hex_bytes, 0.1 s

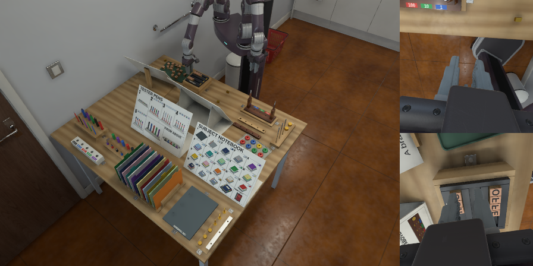R -114 1304 1657, 0 100 -1, 58 1 81, 25. L 307 1151 1466, 1 100 0, -70 1 72, 23. Base. Camera 1420, -2 77 64, 100 3 0

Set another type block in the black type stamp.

9128918348057FE7C0BB98028057FF800800800C0E800800800
